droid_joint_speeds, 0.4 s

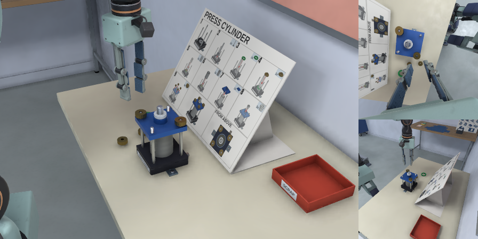R joints -43 15 6 96 -2 69 101, 337 347 989, 0 0 -100, -78 -62 0, 37. Torso joints 246. Base. Camera 256 -566 1474, 17 83 -54, 98 -21 -1

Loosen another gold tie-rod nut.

[-0.06, 0.03, -0.21, 0.16, 0.06, -0.19, 1.25, 0.73, 0.000, 0.000, 0.000, 0.000]
